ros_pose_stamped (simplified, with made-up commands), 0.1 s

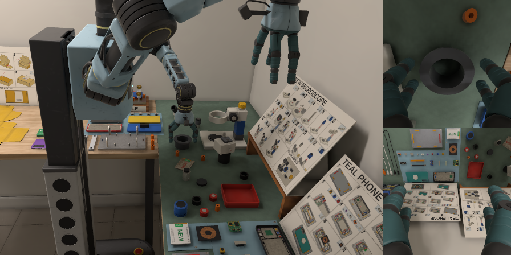R 442 -358 1341, 0 0 -100, 0 100 0, 112, tips 19 -66 131, 19 66 131, -19 66 131, -19 -66 131. L 333 217 842, 0 0 -100, -100 -1 0, 91, tips 19 54 131, 19 -54 131, -19 -54 131, -19 54 131. Base. Camera 169 -1008 1530, 14 88 -46, 99 -12 7
right_pose: {position: {x: 0.4421, y: -0.3579, z: 1.3414}, orientation: {x: 0.000, y: -1.000, z: -0.001, w: 0.001}}
right_gripper: {position: 0.1117}
right_thumb: {thumb_x: 0.0186, thumb_y: -0.0659, thumb_z: 0.1312}
right_index: {index_x: 0.0186, index_y: 0.0657, index_z: 0.1312}
right_middle: {middle_x: -0.0186, middle_y: 0.0657, middle_z: 0.1312}
right_ring: {ring_x: -0.0186, ring_y: -0.0657, ring_z: 0.1312}
left_pose: {position: {x: 0.3326, y: 0.2174, z: 0.8425}, orientation: {x: 0.710, y: -0.705, z: -0.001, w: 0.001}}
left_gripper: {position: 0.0912}
left_thumb: {thumb_x: 0.0189, thumb_y: 0.0539, thumb_z: 0.1312}
left_index: {index_x: 0.0186, index_y: -0.0535, index_z: 0.1314}
left_middle: {middle_x: -0.0186, middle_y: -0.0537, middle_z: 0.1314}
left_ring: {ring_x: -0.0186, ring_y: 0.0541, ring_z: 0.1309}
base: {forward: 0.0000, left: 0.0000, turn_left: 0.000}

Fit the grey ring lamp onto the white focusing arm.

right_pose: {position: {x: 0.4421, y: -0.3578, z: 1.3413}, orientation: {x: 0.000, y: -1.000, z: 0.000, w: 0.001}}
left_pose: {position: {x: 0.3329, y: 0.2175, z: 0.8421}, orientation: {x: 0.709, y: -0.705, z: 0.000, w: 0.001}}
left_gripper: {position: 0.0901}
left_thumb: {thumb_x: 0.0189, thumb_y: 0.0510, thumb_z: 0.1312}
left_index: {index_x: 0.0186, index_y: -0.0512, index_z: 0.1313}
left_middle: {middle_x: -0.0186, middle_y: -0.0513, middle_z: 0.1313}
left_ring: {ring_x: -0.0186, ring_y: 0.0512, ring_z: 0.1309}
base: {forward: 0.0001, left: -0.0001, turn_left: 0.000}
